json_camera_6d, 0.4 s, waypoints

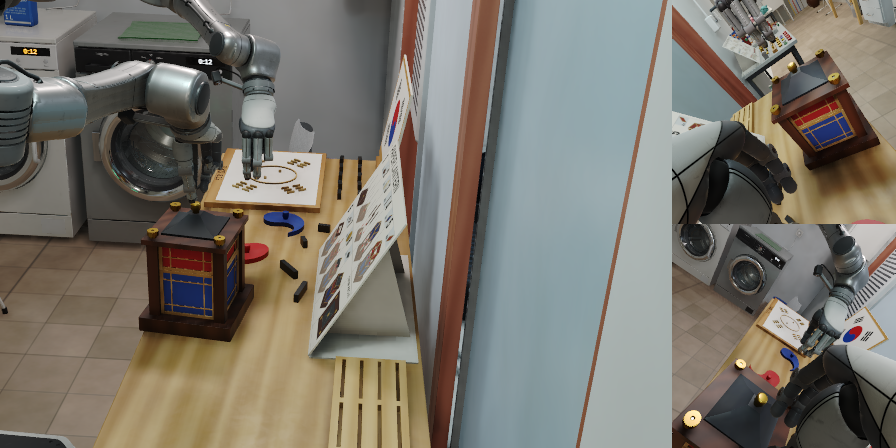R -237 -60 1468, -4 89 46, 14 -45 88, 26, tips 15 30 134, 26 72 135, 7 72 135, -11 43 71. L -171 -112 1778, -4 91 41, -13 -42 90, 27, tips 15 -29 134, 25 -72 135, 7 -72 135, -11 -43 71. Base. Camera 842, 4 -91 -41
{"right": {"position": [-0.237, -0.060, 1.468], "rotation": [-0.990, -0.097, 0.105, 0.138, -0.450, 0.882], "gripper": 0.026, "thumb": [0.015, 0.030, 0.134], "index": [0.026, 0.072, 0.135], "middle": [0.007, 0.072, 0.135], "ring": [-0.011, 0.043, 0.071]}, "left": {"position": [-0.171, -0.112, 1.778], "rotation": [-0.991, 0.012, -0.133, -0.126, -0.415, 0.901], "gripper": 0.027, "thumb": [0.015, -0.029, 0.134], "index": [0.025, -0.072, 0.135], "middle": [0.007, -0.072, 0.135], "ring": [-0.011, -0.043, 0.071]}, "base": [0.000, 0.000, 0.000]}

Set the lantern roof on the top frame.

{"right": {"position": [-0.218, -0.014, 1.331], "rotation": [-0.974, -0.133, 0.186, 0.224, -0.404, 0.887], "gripper": 0.027, "thumb": [0.015, 0.030, 0.134], "index": [0.026, 0.072, 0.135], "middle": [0.007, 0.072, 0.135], "ring": [-0.011, 0.043, 0.071]}, "left": {"position": [-0.171, -0.112, 1.778], "rotation": [-0.991, 0.013, -0.133, -0.126, -0.416, 0.900], "gripper": 0.027, "thumb": [0.015, -0.029, 0.134], "index": [0.025, -0.073, 0.135], "middle": [0.007, -0.073, 0.135], "ring": [-0.011, -0.044, 0.071]}, "base": [0.000, 0.000, 0.000]}
